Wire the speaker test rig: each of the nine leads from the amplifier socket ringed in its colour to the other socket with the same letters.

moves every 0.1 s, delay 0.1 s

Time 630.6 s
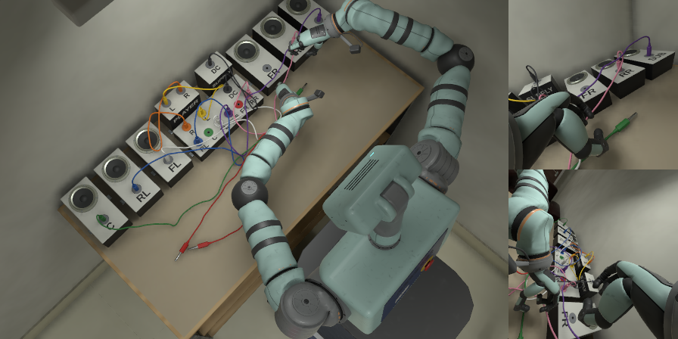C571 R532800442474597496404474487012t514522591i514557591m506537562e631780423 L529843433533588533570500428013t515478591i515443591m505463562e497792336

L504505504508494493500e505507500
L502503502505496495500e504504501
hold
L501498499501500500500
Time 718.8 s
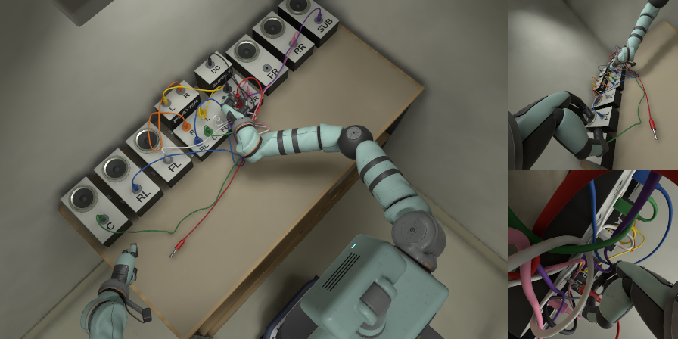C571 R487834429528525593405493531002t512528591i515548593m506538553e567800376 L428800298501597526496526404013t514478590i514443591m505463562e446757195

R502500501
R502497501
R501496502
R501496502
R501496501
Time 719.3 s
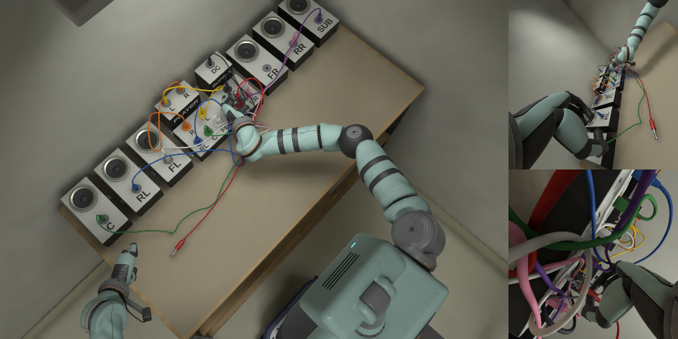C571 R487834430528525593405494531002t514528591i515548593m506538553e567800376 L427800298502597526496526404013t514478590i514443591m505463562e446757195

Rt502510495i502490494
R502500500t502507497i502493496
R502503500
R501504500
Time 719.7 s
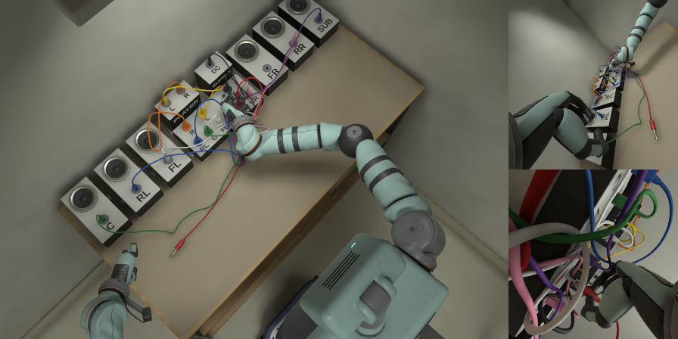C571 R487833430528525593405494531003t514527591i515548593m506538553e567800376 L428800298501597526496526404013t514478590i514443591m505463562e446757195

R501503500t501509496i501491495
R502502500t502510495i501490494
Rt502511495i501489494
Rt502512494i501488492
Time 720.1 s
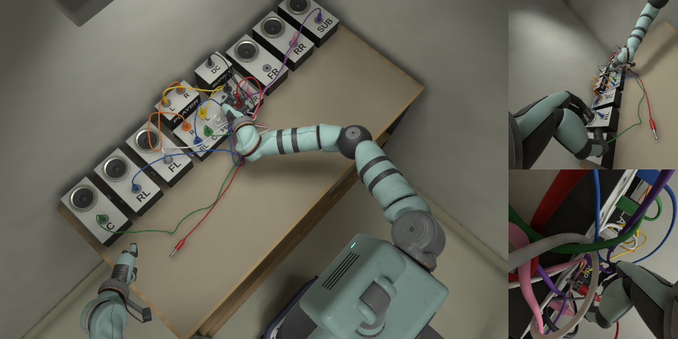C571 R487835430528525593405494531003t514527591i517548593m506538553e567800376 L428800298501597526496526404013t514478590i514443591m505463562e446757195

Rt502514493i499487492
R502499499i500487491
hold
hold
